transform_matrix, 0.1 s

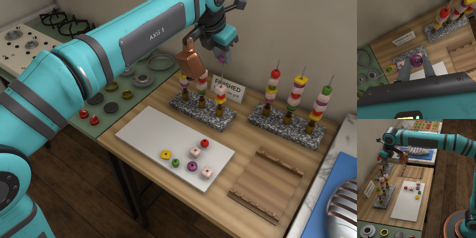R 750 -89 272, 34 -10 -93, -29 -96 0, 30. Camera 120 -371 737, 55 41 -73, 54 -84 -6
matrix: 0.892 -0.291 0.345 0.750 -0.272 -0.957 -0.105 -0.089 0.360 0.000 -0.933 0.272; gripper: 0.030

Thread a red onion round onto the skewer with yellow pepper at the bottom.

matrix: 0.892 -0.291 0.344 0.750 -0.272 -0.957 -0.105 -0.089 0.360 0.000 -0.933 0.232; gripper: 0.028
